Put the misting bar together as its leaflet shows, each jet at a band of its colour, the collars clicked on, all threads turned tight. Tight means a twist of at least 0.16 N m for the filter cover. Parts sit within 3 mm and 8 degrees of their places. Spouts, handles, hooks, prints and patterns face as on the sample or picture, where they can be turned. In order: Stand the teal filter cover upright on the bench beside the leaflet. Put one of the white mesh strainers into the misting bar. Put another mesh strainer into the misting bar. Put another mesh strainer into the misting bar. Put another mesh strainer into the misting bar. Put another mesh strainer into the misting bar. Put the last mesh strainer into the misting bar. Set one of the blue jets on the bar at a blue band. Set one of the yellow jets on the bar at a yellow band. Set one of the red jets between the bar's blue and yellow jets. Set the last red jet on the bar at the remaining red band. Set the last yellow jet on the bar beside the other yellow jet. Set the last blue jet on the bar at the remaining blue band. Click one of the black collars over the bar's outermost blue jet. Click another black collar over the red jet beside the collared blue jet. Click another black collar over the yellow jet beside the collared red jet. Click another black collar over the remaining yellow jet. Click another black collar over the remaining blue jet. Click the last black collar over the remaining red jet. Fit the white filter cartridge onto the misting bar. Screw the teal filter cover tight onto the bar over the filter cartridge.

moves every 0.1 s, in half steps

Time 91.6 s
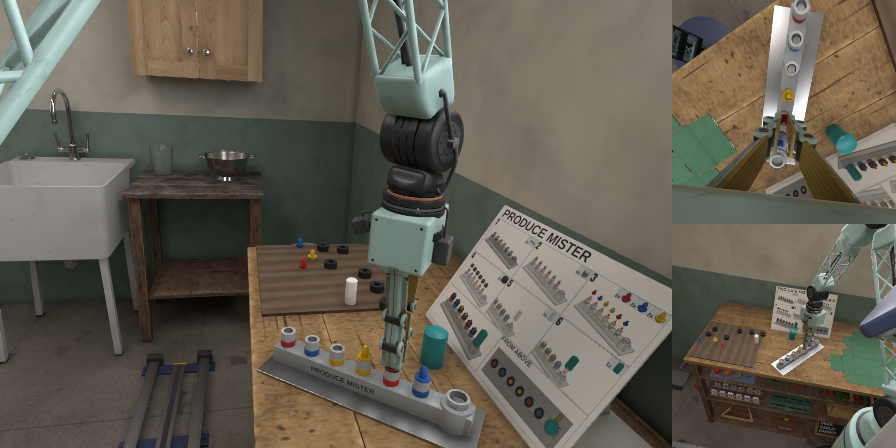C519 R528605396500600500544500590011e487418355

hold
R500502500
hold
hold
hold
R500488500
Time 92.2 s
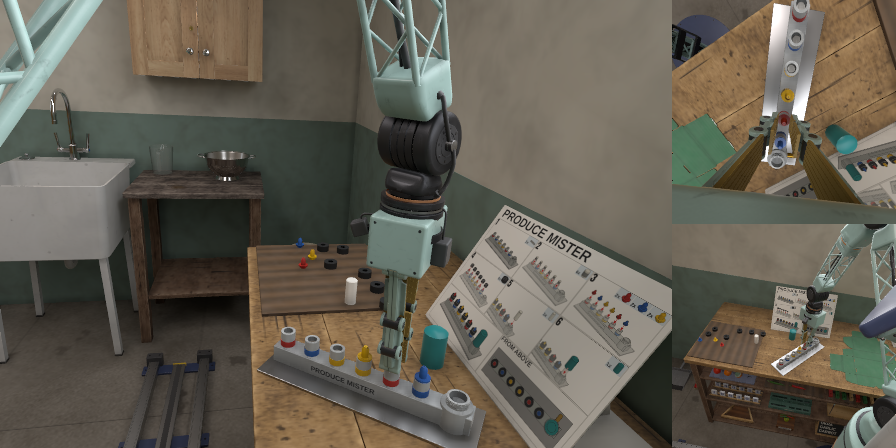C519 R528606396501600500544500590023e487418356

R499474502
R497466512
R491468527500500500506
R480478555499500502500
R469488583
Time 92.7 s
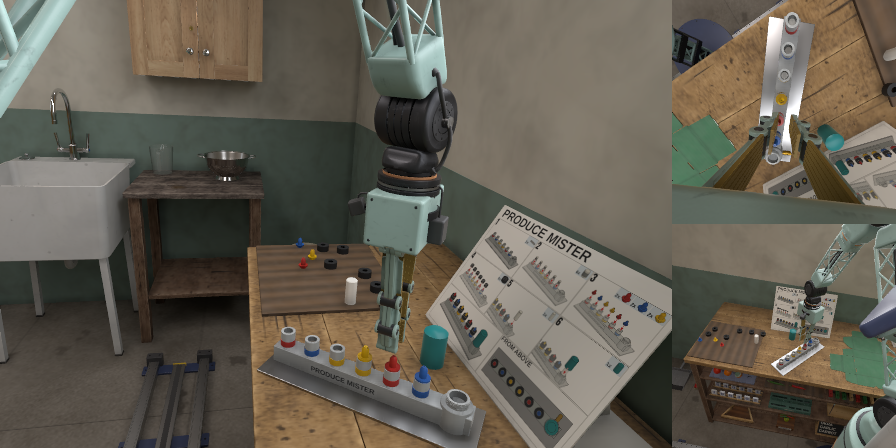C519 R526598402501600500544500590025e482415355

R464496601
R463500604
R462502606
R461506608
R461508608
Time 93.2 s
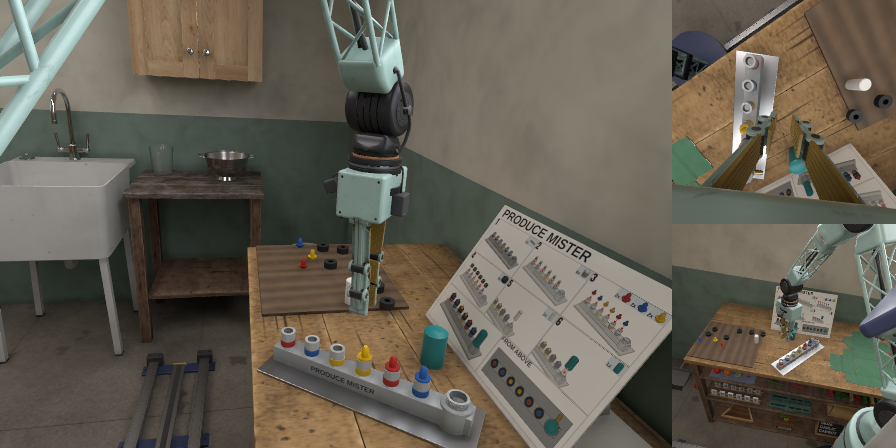C519 R516598429501600498544501590029e475420370

R461508608
R462510606
R464512607
R461514608
R461514608
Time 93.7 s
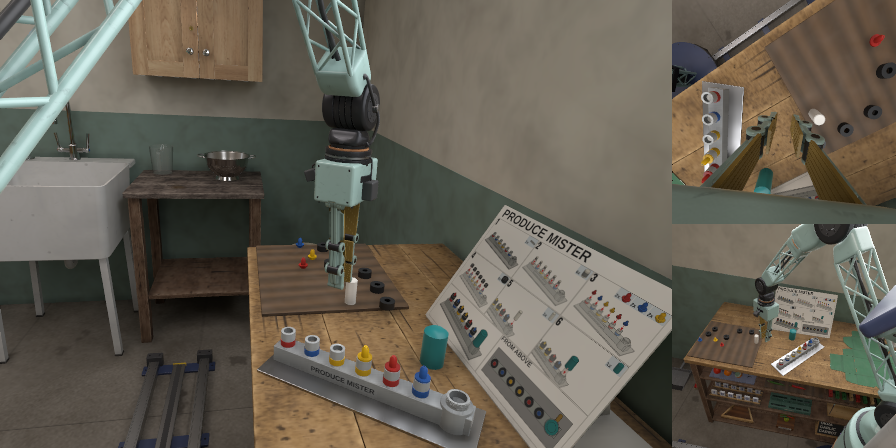C519 R505601457500600498544502590029e469430387

R462512606
R464514607
R463516609
R464518607
R463518604
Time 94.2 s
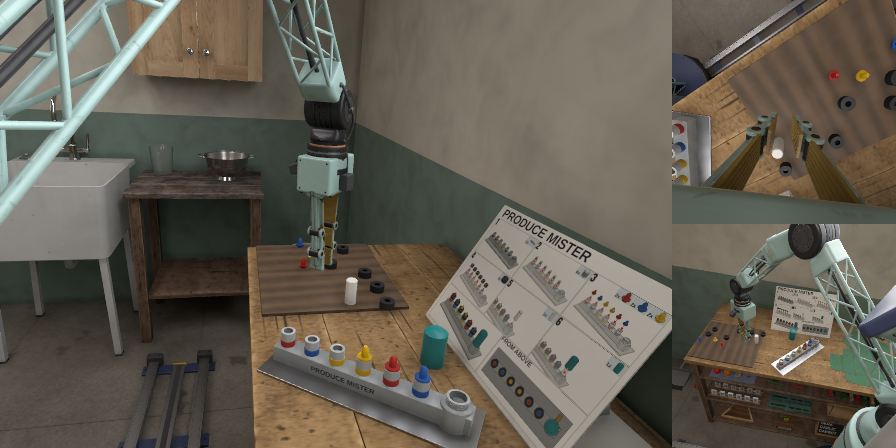C519 R495604485500600498544502590029e463442403

R462518606
R465520603
R467520595
R473520578
R479518561
